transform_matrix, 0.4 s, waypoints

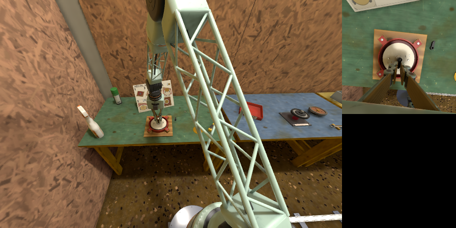R 727 278 93, 0 -1 -100, -5 -100 1, 10. Camera 62 206 794, 72 -4 -69, -5 -100 0
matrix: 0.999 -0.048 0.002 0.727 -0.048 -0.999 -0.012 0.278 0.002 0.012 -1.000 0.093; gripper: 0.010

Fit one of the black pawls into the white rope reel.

matrix: 0.969 0.246 0.003 0.722 0.246 -0.969 0.003 0.316 0.004 -0.002 -1.000 0.082; gripper: 0.000
